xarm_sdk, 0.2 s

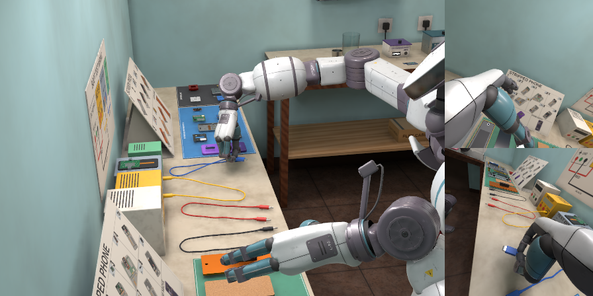R 714 -489 40, -16 4 -99, 32 95 -1, 0, tips 24 48 133, 28 67 135, 9 55 81. L 530 410 322, 52 -63 -57, -77 -64 0, 119, tips 21 14 152, 30 -130 154, 6 -130 154. Base. Camera 466 1208 891, 15 -89 -42, -99 -15 -3
right.set_servo_cartesian([714.4, -489.1, 40.0, -179.4, -9.5, 161.4])
right.set_gripper_position(0)
right.move_thumb(24.1, 47.8, 133.0)
right.move_index(27.6, 66.9, 135.2)
right.move_middle(8.6, 54.7, 81.4)
left.set_servo_cartesian([530.1, 410.4, 321.9, 179.7, -55.1, -50.2])
left.set_gripper_position(850)
left.move_thumb(21.4, 13.5, 151.9)
left.move_index(29.9, -129.6, 153.6)
left.move_middle(5.8, -130.1, 154.5)
base.move(0.0, 0.0, 0.0)

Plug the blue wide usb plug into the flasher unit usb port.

right.set_servo_cartesian([718.3, -489.9, 47.0, -179.9, -8.9, 145.5])
right.move_thumb(24.3, 51.3, 131.5)
right.move_index(27.6, 63.8, 133.2)
right.move_middle(8.6, 54.7, 84.0)
left.set_servo_cartesian([529.9, 410.5, 322.0, 179.7, -55.1, -50.2])
base.move(0.1, 0.1, 0.0)
